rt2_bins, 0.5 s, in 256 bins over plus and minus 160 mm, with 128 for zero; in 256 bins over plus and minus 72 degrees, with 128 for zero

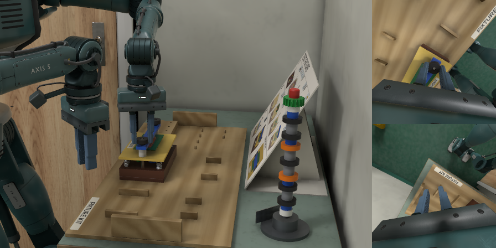R 345 -248 156, 0 1 -100, -70 71 1, 23. L 398 9 115, 0 0 -100, -95 -31 0, 27. Base. Camera 669 -1205 557, -13 94 -31, 99 14 1

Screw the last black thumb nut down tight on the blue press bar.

0 128 128 128 128 128 128 201 128 127 128 128 128 139 158 128 128 128
